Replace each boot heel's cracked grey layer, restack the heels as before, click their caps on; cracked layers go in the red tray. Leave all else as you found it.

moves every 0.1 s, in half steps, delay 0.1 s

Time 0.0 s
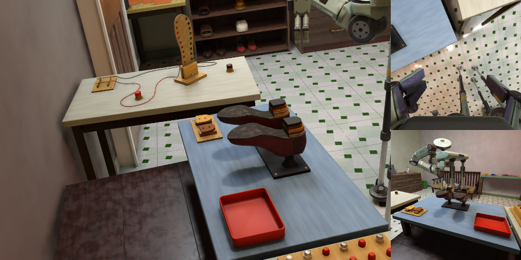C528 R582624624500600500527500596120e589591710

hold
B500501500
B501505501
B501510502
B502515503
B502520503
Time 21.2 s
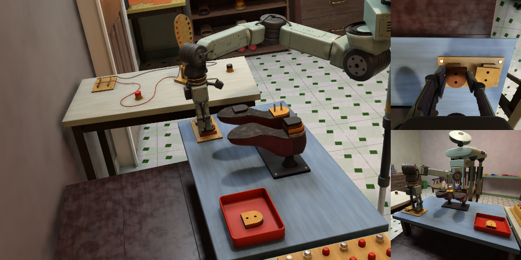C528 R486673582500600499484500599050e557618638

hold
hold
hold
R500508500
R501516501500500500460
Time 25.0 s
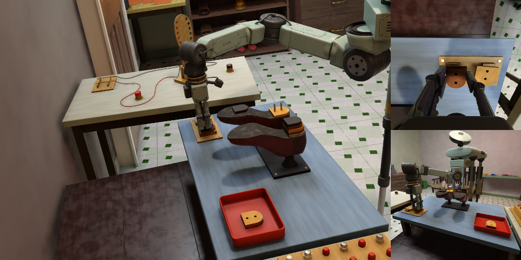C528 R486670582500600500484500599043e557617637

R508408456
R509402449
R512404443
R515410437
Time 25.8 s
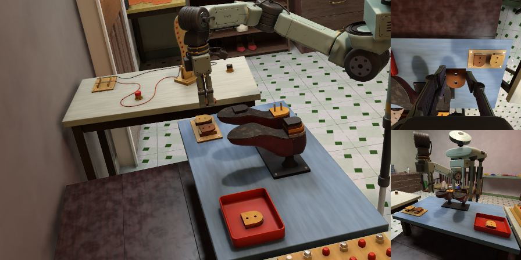C528 R492638551500600500484500599043e549599618

R523500390
R523502390
R523500390e475488427
R523500390e479488423
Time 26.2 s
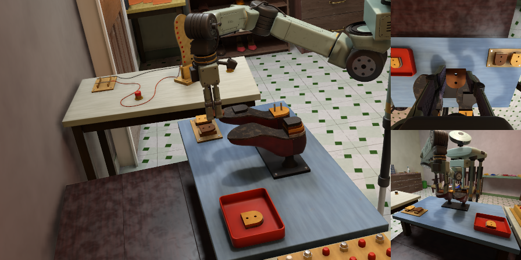C528 R496638531500600500484500599043e544597607

R523500390
R524502389
R523502390
R523508390
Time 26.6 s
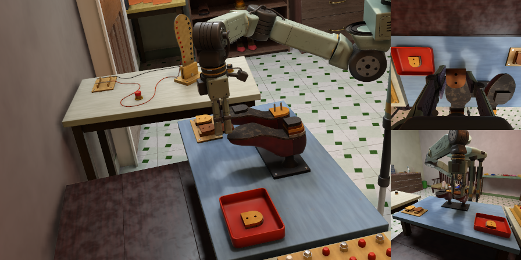C528 R501638507500600500484500599043e539596590

R519530403
R517556414
R512582434
R509596452
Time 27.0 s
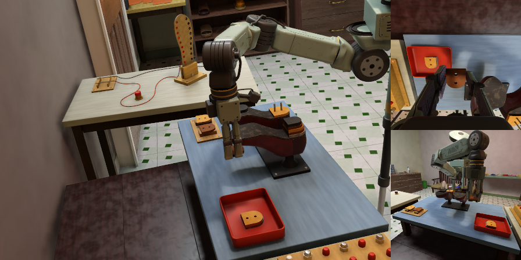C528 R505649486500600500484500599043e536601570

R507590469
R505576477
R502556483
R502538489
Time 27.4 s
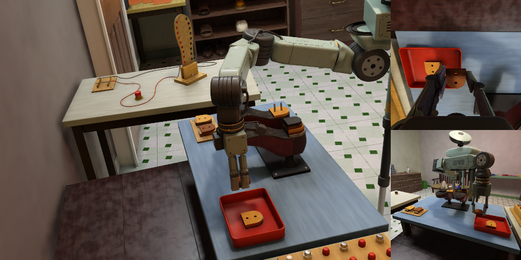C528 R506664481500600500484500599043e534608567

R501516496
hold
R500500500
hold
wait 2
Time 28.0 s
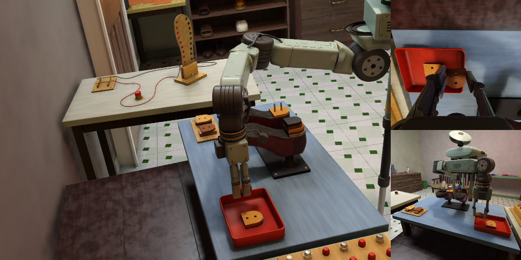C528 R507668480500600500484500599043e533610566

R502496480
R504496457
R506502435
R507508428
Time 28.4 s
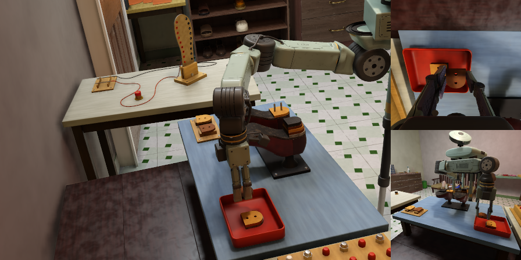C528 R507667474500600500484500599043e534610562

R505514442
R504520463
R501514484
hold
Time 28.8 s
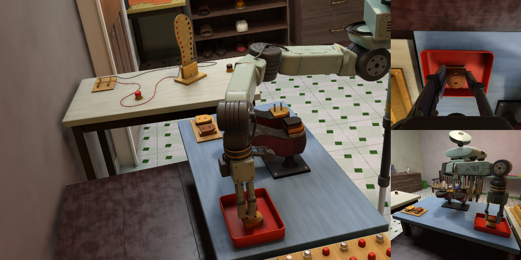C528 R508671463500600500484500599043e536613549

hold
R500500500
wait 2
R507508501
R511516502
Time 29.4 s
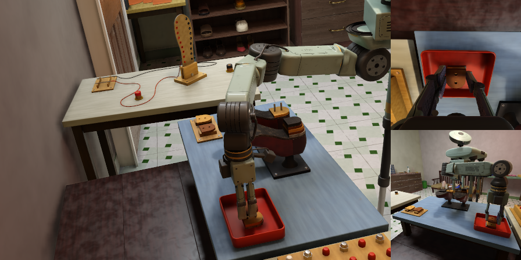C528 R508671463500600500484500599043e536614549

R510524501
R506526500
R503522500
R500514500
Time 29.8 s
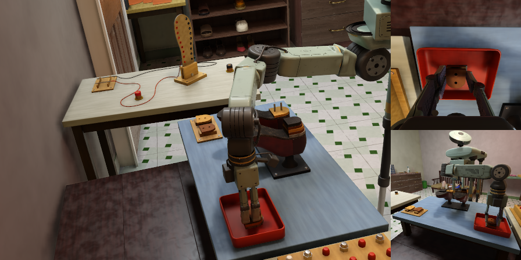C528 R510675463500600500484500599043e535615550

R500506500
R500504500500500500512
hold
hold
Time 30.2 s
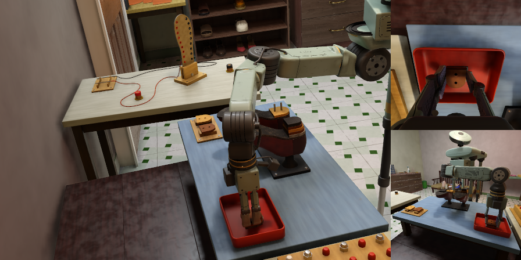C528 R510677463500600500484500599045e535616550

hold
hold
R500504500
R500510500500500500460
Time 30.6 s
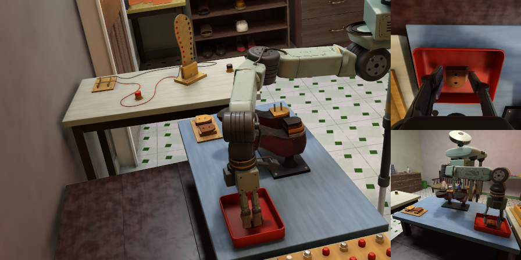C528 R510677463500600500484500599055e535616550

R500510500500500500460
R500504500500500500460
R500500500500500500460
R500500500500500500490
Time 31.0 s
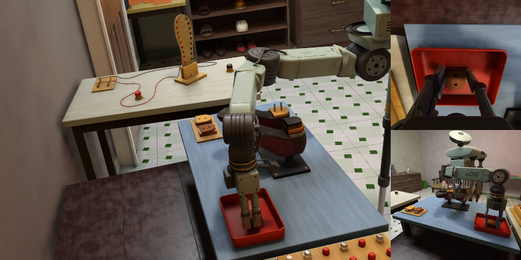C528 R510679463500600500484500599047e535617550

R500500500500500500490
R500500500500500500490
hold
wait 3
R500476500
